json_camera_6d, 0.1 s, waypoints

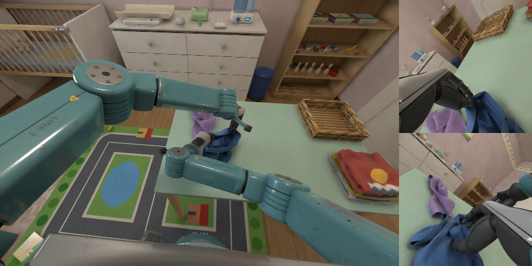R 21 57 638, 21 34 92, 54 -82 18, 42, tips 15 18 124, 21 75 125, 4 75 125. L 140 -25 628, 0 61 79, -55 66 -51, 0, tips 15 -39 125, 22 -53 126, 5 -50 125. Base. Camera 1375, 0 -61 -79
{"right": {"position": [0.021, 0.057, 0.638], "rotation": [-0.816, -0.456, 0.355, 0.539, -0.823, 0.182], "gripper": 0.042, "thumb": [0.015, 0.018, 0.124], "index": [0.021, 0.075, 0.125], "middle": [0.004, 0.075, 0.125]}, "left": {"position": [0.140, -0.025, 0.628], "rotation": [0.833, 0.440, -0.337, -0.554, 0.658, -0.509], "gripper": 0.000, "thumb": [0.015, -0.039, 0.125], "index": [0.022, -0.053, 0.126], "middle": [0.005, -0.050, 0.125]}, "base": [0.000, 0.000, 0.000]}

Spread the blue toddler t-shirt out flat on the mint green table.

{"right": {"position": [0.022, 0.056, 0.642], "rotation": [-0.816, -0.456, 0.355, 0.553, -0.795, 0.250], "gripper": 0.041, "thumb": [0.015, 0.018, 0.124], "index": [0.021, 0.074, 0.126], "middle": [0.004, 0.075, 0.125]}, "left": {"position": [0.140, -0.025, 0.628], "rotation": [0.838, 0.431, -0.334, -0.545, 0.661, -0.516], "gripper": 0.000, "thumb": [0.018, -0.061, 0.117], "index": [0.020, -0.040, 0.120], "middle": [0.005, -0.043, 0.122]}, "base": [0.000, 0.001, 0.000]}
